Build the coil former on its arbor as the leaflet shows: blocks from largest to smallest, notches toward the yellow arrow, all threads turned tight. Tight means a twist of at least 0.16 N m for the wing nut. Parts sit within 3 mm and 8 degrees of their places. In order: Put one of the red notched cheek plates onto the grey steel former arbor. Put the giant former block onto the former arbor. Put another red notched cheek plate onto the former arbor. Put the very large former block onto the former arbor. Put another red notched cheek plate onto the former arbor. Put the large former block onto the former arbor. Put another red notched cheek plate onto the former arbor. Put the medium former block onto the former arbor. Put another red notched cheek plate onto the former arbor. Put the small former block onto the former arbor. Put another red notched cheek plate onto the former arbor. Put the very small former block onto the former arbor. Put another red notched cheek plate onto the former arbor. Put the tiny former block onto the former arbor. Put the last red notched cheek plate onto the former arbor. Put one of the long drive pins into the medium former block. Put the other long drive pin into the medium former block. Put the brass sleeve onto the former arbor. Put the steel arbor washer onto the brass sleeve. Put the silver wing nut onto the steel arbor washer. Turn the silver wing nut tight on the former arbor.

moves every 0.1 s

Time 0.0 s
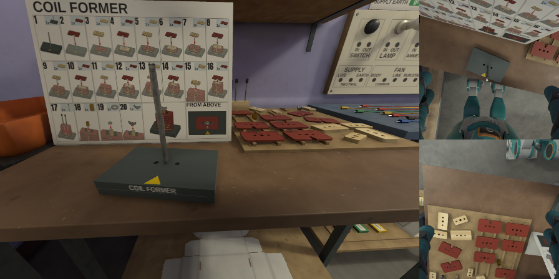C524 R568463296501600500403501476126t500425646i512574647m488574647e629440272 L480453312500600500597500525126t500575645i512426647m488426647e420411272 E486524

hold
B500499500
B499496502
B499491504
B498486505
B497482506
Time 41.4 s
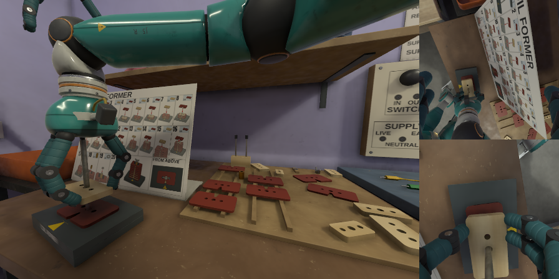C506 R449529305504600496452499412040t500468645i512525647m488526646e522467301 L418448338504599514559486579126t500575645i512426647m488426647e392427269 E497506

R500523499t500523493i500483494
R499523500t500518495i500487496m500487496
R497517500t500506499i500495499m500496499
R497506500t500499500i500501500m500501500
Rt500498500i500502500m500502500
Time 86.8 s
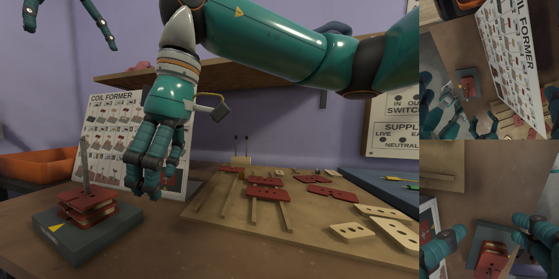C506 R482523301480598506491505401052t500465645i512534646m488534647e567479308 L418449338504599514559486579126t500575645i512426647m488426647e392428269 E497506

R555504501503477495500t500502500i500498500m500498500e549495490
R554505501503477495500t500505500i500496500m500496500e549494487
R554505501502476495500t500499501i500501501m500500501
R555504501502476495500i500500501
R555503502502476495500m500501500
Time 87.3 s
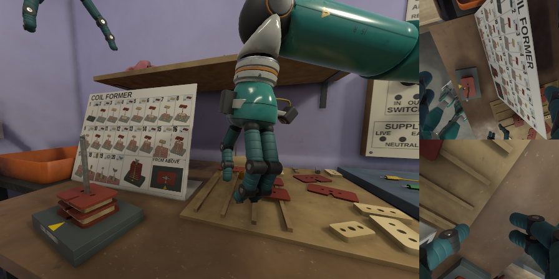C506 R512525301487599504535508407047t500468645i512532647m488532647e594477300 L418448338504599514559486579126t500575645i512426647m488426647e392427269 E497506

R554504501501477495500
R554504501501476495500
R554504501501476496500e541486464
R553504501501476496500e537484462
R553504501501476496500e535483459
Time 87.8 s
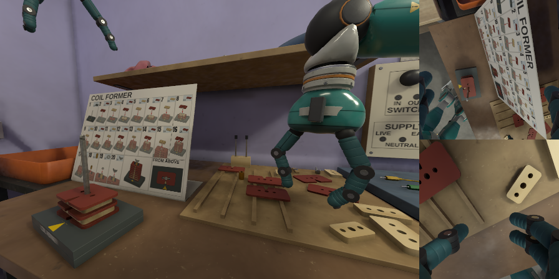C506 R542527302494600502572506431048t500467646i512532647m488532647e618471281 L418448338504599514560486579126t500575645i512426647m488426647e392427269 E497506

R554505501500476496500
R554505501500477496500
R550509502500480497500
R544513501500485498500
R532513501500491498500
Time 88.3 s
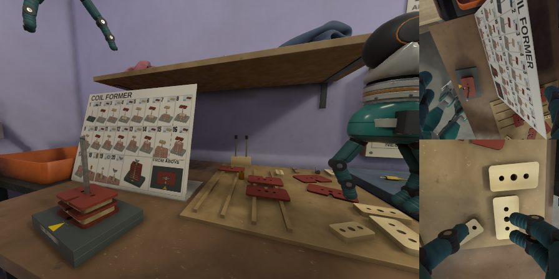C506 R570532302499600500593501463048t500467646i512532647m488532647e631462259 L418448338504599514559486579126t500575645i512426647m488426647e392428269 E497506

R520511501
R509507501
R503502500
hold
hold
hold
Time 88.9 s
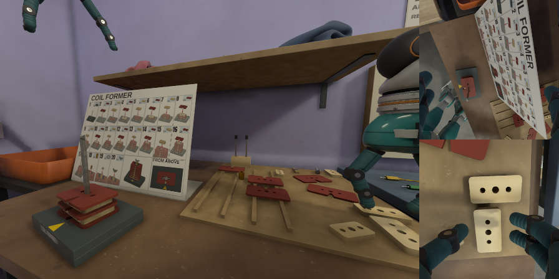C506 R575535302500600500594500466048t500467646i512532647m488532647e632461256 L418449338504599514559486579126t500575645i512426647m488426647e392427269 E497506

hold
hold
R499500500
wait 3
R500506500
R499513499
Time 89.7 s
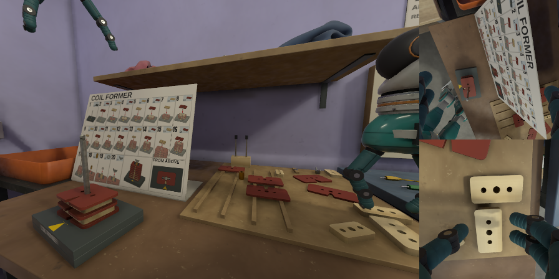C506 R575535302500600500594500466048t500467646i512532647m488532647e632461256 L418449338504599514560486579126t500575645i512426647m488426647e392427269 E497506

R499516499
R499515499
R500512500
R500509500
R500505500
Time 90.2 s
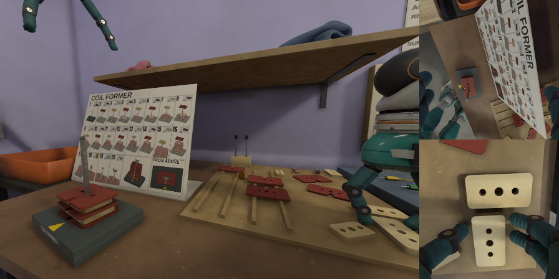C506 R575542302501600500594499466048t500467646i512532647m488532647e632464258 L418448338504599514560486579126t500575645i512426647m488426647e392427269 E497506

Rt500505500i500495500m500495500
hold
Rt500505500
Rt500506500i500495500m500495500
Ri500495500m500495500
